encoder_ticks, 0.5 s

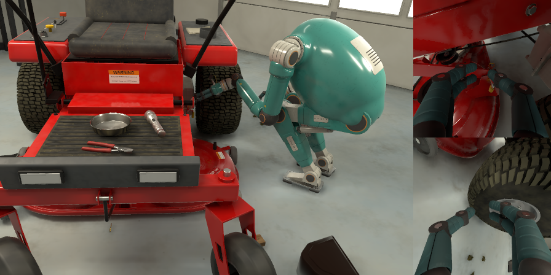R joints 14 40 -31 137 -24 -41 65, 400 -123 287, 74 36 -57, 64 -15 75, 25, tips 0 -22 145, 12 20 146, -12 20 146. L joints 53 2 -10 110 -56 -78 129, 630 221 361, 70 55 -45, 50 -83 -23, 18, tips 0 19 146, 12 -17 147, -12 -17 147. Torso joints 3. Base. Camera -445 1751 1086, 48 -74 -46, -82 -57 5
2204,2499,1700,3602,1771,1587,2782,25,0,-22,145,12,20,146,-12,20,146,2650,2074,1929,3300,1411,1159,3521,18,0,19,146,12,-17,147,-12,-17,147,3,0,0,2048

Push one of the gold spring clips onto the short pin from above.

2204,2499,1700,3602,1771,1587,2782,25,0,-21,145,12,20,146,-12,20,146,2715,2108,1956,3263,1504,1136,3356,19,0,18,146,12,-17,147,-12,-17,147,3,0,0,2048
